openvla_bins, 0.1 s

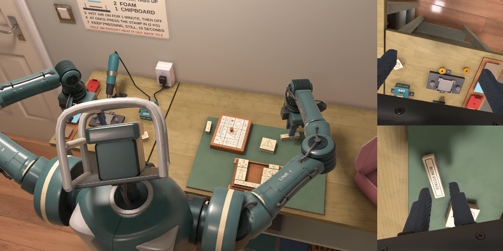R 369 15 1410, 5 64 76, 9 76 -65, 25. L -334 -16 1276, 6 64 77, -96 -17 21, 110. Base. Camera 1183, -6 -64 -77

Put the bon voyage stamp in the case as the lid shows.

129 128 129 128 128 128 59 128 128 128 128 128 128 255 128 128 128
